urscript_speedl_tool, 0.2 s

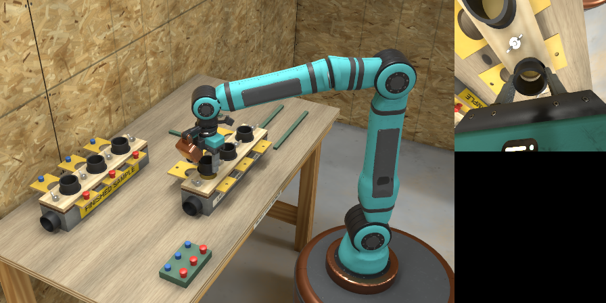R -68 1025 1455, 0 100 0, 74 0 -67, 56. Base. Camera 1157, 0 56 83, 100 1 0

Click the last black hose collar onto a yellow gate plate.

speedl(in_tool([0.004, -0.001, -0.001, 0.00, 0.00, 0.00]), a=5)
rq_move(147)
set_base([0.000, 0.000, 0.00])
